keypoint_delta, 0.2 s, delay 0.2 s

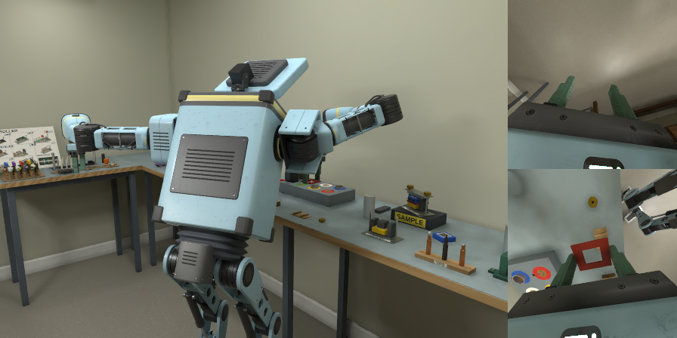R 233 384 1622, -1 100 0, -79 -1 -62, 61. L -794 369 1808, 0 100 0, 2 0 -100, 64. Base. Camera 541, 0 20 98, 100 1 0

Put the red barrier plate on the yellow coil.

R610486470493501494508501506 L501499500499500500499500500 B500500500
